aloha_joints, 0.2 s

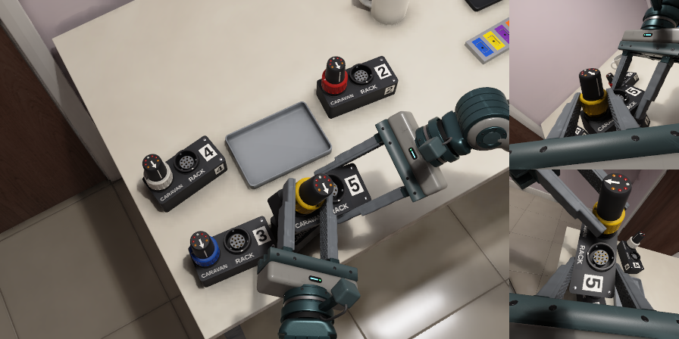R joints -35 46 35 136 -102 57 -40, 428 -389 174, 68 46 -57, 68 -69 25, 70. L joints 26 -8 -56 111 25 -53 154, 459 -346 250, 31 -93 -22, -89 -20 -40, 49. Torso joints 725. Camera 361 -11 1095, 20 -37 -91, -93 -36 -6
[0.461, -0.145, -0.980, 1.935, 0.434, -0.922, 2.696, 0.38, -0.603, 0.807, 0.605, 2.370, -1.785, 0.988, -0.692, 0.55, 0.725]

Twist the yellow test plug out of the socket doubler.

[0.456, -0.153, -0.994, 1.960, 0.372, -0.924, 2.749, 0.30, -0.606, 0.793, 0.609, 2.382, -1.805, 0.985, -0.659, 0.47, 0.725]
